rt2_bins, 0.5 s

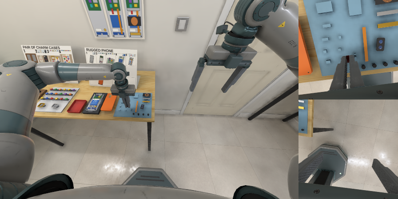R 467 -235 1088, 0 0 -100, 0 -100 0, 128. L 539 168 852, 0 0 -100, 1 -100 0, 7. Base. Camera 134 3 1378, 66 3 -75, 5 -100 0

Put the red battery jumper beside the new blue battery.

0 128 129 128 128 128 128 0 151 214 141 128 128 126 242 128 128 128
